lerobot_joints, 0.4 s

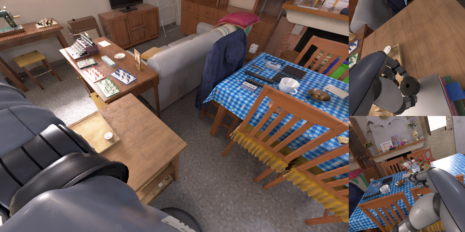R joints -10 46 64 126 82 -75 52, 407 -452 528, 61 63 -48, 78 -59 22, 96, tips 15 -12 123, 21 106 124, 4 106 125, -13 107 122, -28 104 102. L joints -4 101 -117 107 87 67 -8, 10 517 128, 0 0 -100, -100 2 0, 19, tips 13 -24 124, 15 -71 125, 7 -44 68, -9 -40 61, -20 -40 55. Torso joints 862. Base. Head 35 51. Camera 113 43 748, 52 36 -77, 57 -82 0
{"right_j1.pos": -10.2, "right_j2.pos": 45.8, "right_j3.pos": 63.8, "right_j4.pos": 125.8, "right_j5.pos": 82.2, "right_j6.pos": -74.6, "right_j7.pos": 51.5, "right_grip.pos": 100, "right_thumb_x.pos": 14.9, "right_thumb_y.pos": -12.0, "right_thumb_z.pos": 123.1, "right_index_x.pos": 21.1, "right_index_y.pos": 105.6, "right_index_z.pos": 124.2, "right_middle_x.pos": 3.9, "right_middle_y.pos": 106.3, "right_middle_z.pos": 125.3, "right_ring_x.pos": -12.5, "right_ring_y.pos": 106.7, "right_ring_z.pos": 121.6, "right_little_x.pos": -28.2, "right_little_y.pos": 104.3, "right_little_z.pos": 102.2, "left_j1.pos": -4.4, "left_j2.pos": 101.2, "left_j3.pos": -117.0, "left_j4.pos": 107.1, "left_j5.pos": 87.1, "left_j6.pos": 67.4, "left_j7.pos": -8.2, "left_grip.pos": 19, "left_thumb_x.pos": 13.4, "left_thumb_y.pos": -23.7, "left_thumb_z.pos": 124.0, "left_index_x.pos": 15.4, "left_index_y.pos": -70.8, "left_index_z.pos": 125.4, "left_middle_x.pos": 6.6, "left_middle_y.pos": -43.9, "left_middle_z.pos": 68.3, "left_ring_x.pos": -9.5, "left_ring_y.pos": -40.1, "left_ring_z.pos": 60.8, "left_little_x.pos": -20.5, "left_little_y.pos": -39.9, "left_little_z.pos": 54.7, "t1.pos": 862.2, "forward.pos": 0.0, "left.pos": 0.0, "turn_left.pos": 0.0, "pan.pos": 34.6, "tilt.pos": 50.8}

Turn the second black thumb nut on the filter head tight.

{"right_j1.pos": -10.2, "right_j2.pos": 45.8, "right_j3.pos": 63.9, "right_j4.pos": 125.8, "right_j5.pos": 82.3, "right_j6.pos": -74.6, "right_j7.pos": 51.5, "right_grip.pos": 100, "right_thumb_x.pos": 14.9, "right_thumb_y.pos": -12.0, "right_thumb_z.pos": 123.1, "right_index_x.pos": 21.1, "right_index_y.pos": 105.6, "right_index_z.pos": 124.3, "right_middle_x.pos": 3.9, "right_middle_y.pos": 106.3, "right_middle_z.pos": 125.3, "right_ring_x.pos": -12.6, "right_ring_y.pos": 106.7, "right_ring_z.pos": 121.6, "right_little_x.pos": -28.2, "right_little_y.pos": 104.3, "right_little_z.pos": 102.2, "left_j1.pos": -7.1, "left_j2.pos": 103.9, "left_j3.pos": -106.3, "left_j4.pos": 97.1, "left_j5.pos": 50.6, "left_j6.pos": 58.7, "left_j7.pos": -14.6, "left_grip.pos": 4, "left_thumb_x.pos": 19.4, "left_thumb_y.pos": -58.9, "left_thumb_z.pos": 109.9, "left_index_x.pos": 20.5, "left_index_y.pos": -33.6, "left_index_z.pos": 109.6, "left_middle_x.pos": 6.6, "left_middle_y.pos": -43.9, "left_middle_z.pos": 64.9, "left_ring_x.pos": -9.9, "left_ring_y.pos": -40.6, "left_ring_z.pos": 57.2, "left_little_x.pos": -20.9, "left_little_y.pos": -40.5, "left_little_z.pos": 52.0, "t1.pos": 862.2, "forward.pos": 0.1, "left.pos": 0.0, "turn_left.pos": 0.0, "pan.pos": 34.6, "tilt.pos": 50.8}
